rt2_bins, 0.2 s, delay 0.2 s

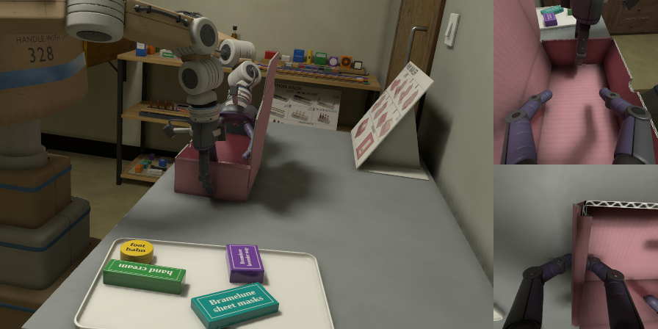R 506 -104 807, 14 6 -99, -2 100 6, 3, tips 0 -11 144, 0 8 143. L 511 22 845, 1 -79 -61, -100 -2 0, 75, tips 0 46 146, 0 -46 147. Base. Camera 708 -1078 1212, -12 93 -33, 98 17 10

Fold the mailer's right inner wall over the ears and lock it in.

0 128 128 128 128 128 128 255 128 128 128 128 128 128 127 98 131 109 128 129 101 128 128 128 128 128 128 128 128 128
